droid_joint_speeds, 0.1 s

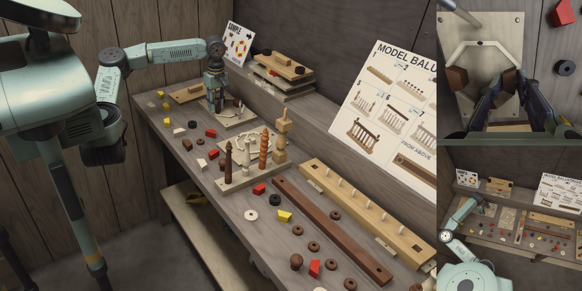R joints -71 104 86 93 76 93 67, 719 207 48, 0 -1 -100, -100 0 0, 32. Torso joints 618. Base. Camera 113 -821 763, 41 68 -61, 86 -51 0

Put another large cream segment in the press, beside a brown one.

[0.00, 0.05, -0.05, -0.03, -0.05, 0.05, 0.01, 0.68, 0.001, 0.000, 0.000, 0.00]
